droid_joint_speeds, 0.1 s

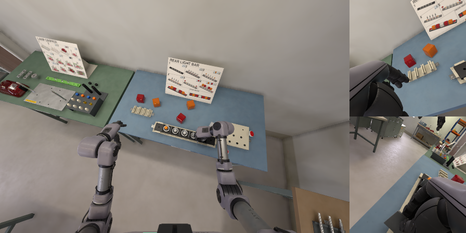R joints 7 3 92 44 -96 -73, 409 -167 80, -11 7 -99, 16 99 6, 0, tips 16 42 124, 21 54 125, 5 52 125, -12 43 55, -28 40 51. L joints -11 14 132 10 -83 10, 400 309 231, 0 0 -100, -100 0 0, 96, tips 15 12 123, 26 -105 124, 5 -106 125, -16 -106 122, -40 -102 103. Torso joints 652. Base. Head 0 66. Camera 220 0 892, 41 0 -91, 0 -100 0

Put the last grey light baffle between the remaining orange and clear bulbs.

[0.13, 0.04, -0.17, 0.04, 0.03, -0.04, 1.00, 0.000, 0.000, 0.000, 0.000, 0.000, 0.000, 0.000, 0.000, 0.000, 0.000, 0.000, 0.000, 0.000, 0.000, 0.000, -0.01, 0.01, 0.00, 0.01, 0.00, 0.01, 0.00, 0.000, 0.000, 0.000, 0.000, 0.000, 0.000, 0.000, 0.000, 0.000, 0.000, 0.000, 0.000, 0.000, 0.000, 0.000, 0.000, 0.000, 0.000, 0.00, 0.00, 0.00]
